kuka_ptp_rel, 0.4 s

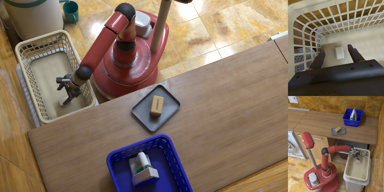R joints -23 2 -34 108 -25 43 -133, 534 -159 734, 41 -39 -82, -69 -72 0, 73. Torso joints 188. Camera 1032 299 2496, -35 -4 -94, -36 93 10

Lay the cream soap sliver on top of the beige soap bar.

PTP_REL {A1 3.66, A2 5.16, A3 -0.14, A4 2.77, A5 7.21, A6 -4.96, A7 -4.69}
